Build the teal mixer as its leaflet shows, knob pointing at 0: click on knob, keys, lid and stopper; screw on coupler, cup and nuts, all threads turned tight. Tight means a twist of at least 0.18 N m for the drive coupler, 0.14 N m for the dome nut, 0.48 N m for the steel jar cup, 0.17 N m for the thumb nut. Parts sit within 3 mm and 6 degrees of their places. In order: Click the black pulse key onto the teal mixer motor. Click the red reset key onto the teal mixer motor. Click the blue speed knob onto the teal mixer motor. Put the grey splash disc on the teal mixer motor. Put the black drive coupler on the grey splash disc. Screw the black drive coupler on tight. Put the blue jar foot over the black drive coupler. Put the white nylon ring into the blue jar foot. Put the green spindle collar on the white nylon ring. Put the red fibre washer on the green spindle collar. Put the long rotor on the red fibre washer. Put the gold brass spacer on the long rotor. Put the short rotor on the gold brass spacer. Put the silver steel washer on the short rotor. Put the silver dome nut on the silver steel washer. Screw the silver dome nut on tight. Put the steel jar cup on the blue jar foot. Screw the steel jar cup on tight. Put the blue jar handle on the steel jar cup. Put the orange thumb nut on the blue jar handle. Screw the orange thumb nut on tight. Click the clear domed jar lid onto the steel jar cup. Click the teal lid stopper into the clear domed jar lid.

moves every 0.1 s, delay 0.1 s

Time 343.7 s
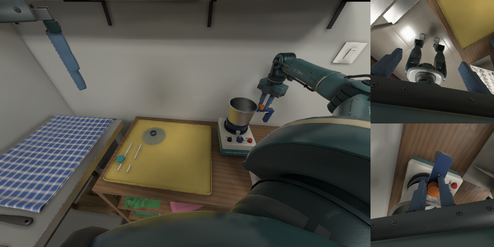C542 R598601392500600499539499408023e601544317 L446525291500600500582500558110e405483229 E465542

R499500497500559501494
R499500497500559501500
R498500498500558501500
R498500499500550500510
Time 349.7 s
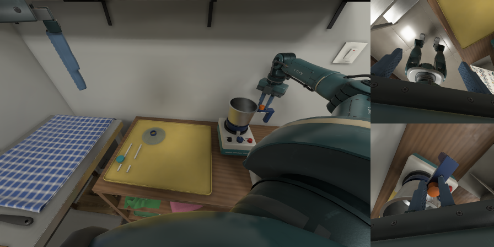C542 R598601392500600499549499413023e602544317 L446525291500600500582500558110e405483228 E465542

R500500497500558500494
R499500498500558501500
R499500498500559501500
R498500498499559501500
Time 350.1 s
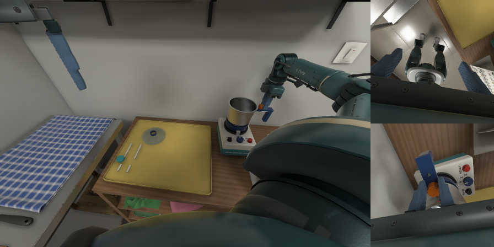C542 R598601391499600499474499403023e602543316 L446525291500600500582500558110e405483228 E465542

R498500498499550500510
R500500499500509500505
R502500501500465500500
R502500502500446500500
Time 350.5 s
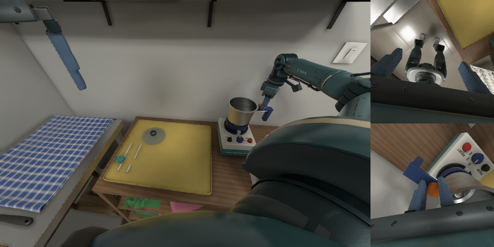C542 R598601390499600500441499419022e603542315 L446525291500600500582500558110e405483228 E465542

R500500503500442500500
R499500503500441500500
R499500503500441499500
R500500502501442499500e499499503
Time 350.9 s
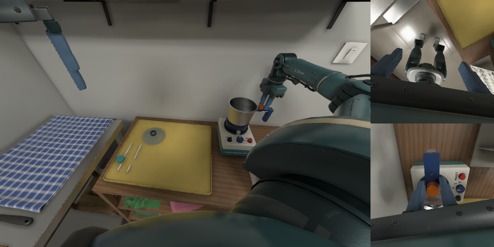C542 R598601392500600499525499403028e602544317 L446525291500600500582500558110e405483228 E465542

R499500502500450500491
R500500500500491500500
R501501498500535500500
R501501497500554500500
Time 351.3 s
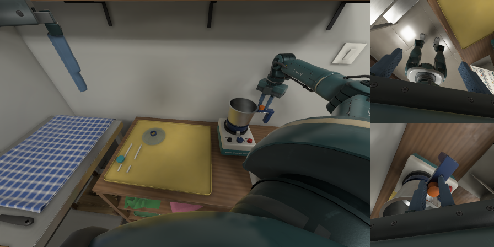C542 R598602392500600499558499419023e601545318 L446526291500600500582500558110e405483229 E465542

R500500498500558501494
R499500498500559501500
R499500498500559500500
R498500498500558500500
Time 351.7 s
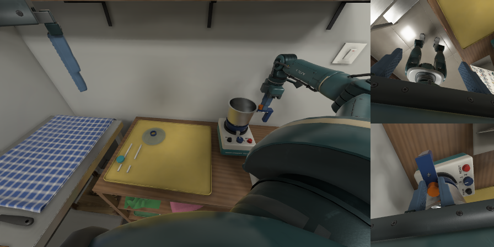C542 R598602391500600499463499407023e603543316 L446526291500600500582500558110e405483228 E465542

R498500498500550501510
R500500500500509501505
R502500502500465500500
R501500503500446499500
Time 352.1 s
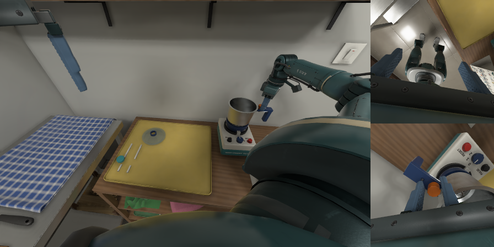C542 R598602390499600500441499419028e603542315 L446526291500600500582500558110e405483229 E465542

R501500503500442499500
R500500502500442500500
R499501502500442500500
R499501502500441500500
